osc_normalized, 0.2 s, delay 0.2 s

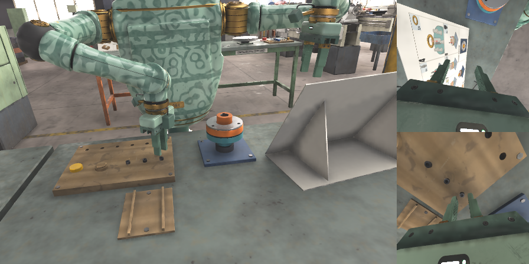R 374 -57 37, -2 -3 -100, -86 51 0, 24. L 387 375 243, 0 -9 -100, -100 -1 0, 59. Base. Camera 1065 0 408, -90 8 -43, 11 99 -5

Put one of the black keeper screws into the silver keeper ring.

[-0.001, 0.003, 0.001, 0.003, 0.000, 0.005, 0.56, 0.000, 0.000, 0.000, 0.000, 0.000, 0.000, -0.08, 0.000, 0.000, 0.000]
